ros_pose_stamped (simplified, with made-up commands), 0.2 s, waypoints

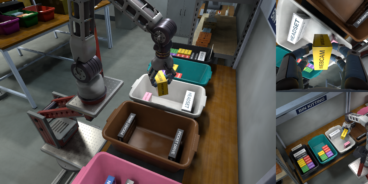R 670 37 253, -1 16 -99, -81 -59 -9, 45, tips 18 -30 146, 18 31 146, -18 29 146, -18 -32 147. Base. Camera 836 -613 731, -31 70 -64, 92 40 0
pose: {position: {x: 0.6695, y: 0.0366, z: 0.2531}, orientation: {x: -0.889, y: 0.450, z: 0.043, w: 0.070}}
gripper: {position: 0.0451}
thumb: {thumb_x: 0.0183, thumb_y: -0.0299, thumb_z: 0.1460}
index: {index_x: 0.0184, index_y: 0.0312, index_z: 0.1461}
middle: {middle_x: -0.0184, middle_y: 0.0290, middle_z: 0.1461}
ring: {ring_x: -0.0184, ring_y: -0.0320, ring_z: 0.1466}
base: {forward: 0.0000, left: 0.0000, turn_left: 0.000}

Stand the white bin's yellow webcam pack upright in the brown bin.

pose: {position: {x: 0.6679, y: 0.0031, z: 0.2731}, orientation: {x: -0.996, y: 0.073, z: -0.032, w: 0.045}}
gripper: {position: 0.0313}
thumb: {thumb_x: 0.0183, thumb_y: -0.0234, thumb_z: 0.1445}
index: {index_x: 0.0184, index_y: 0.0183, index_z: 0.1434}
middle: {middle_x: -0.0184, middle_y: 0.0177, middle_z: 0.1436}
ring: {ring_x: -0.0184, ring_y: -0.0178, ring_z: 0.1439}
base: {forward: 0.0004, left: 0.0004, turn_left: 0.000}
